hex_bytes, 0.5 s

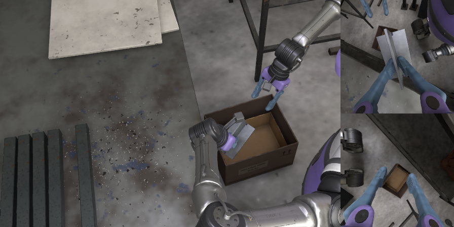R 202 1327 919, -34 92 -19, -64 -8 77, 50. L 78 1257 731, 38 84 39, 72 0 -69, 4. Camera 2093, -7 83 55, 100 9 0

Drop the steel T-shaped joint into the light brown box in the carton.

CD37054CA9289636D17FF89C81785E8B485D6F6FFF
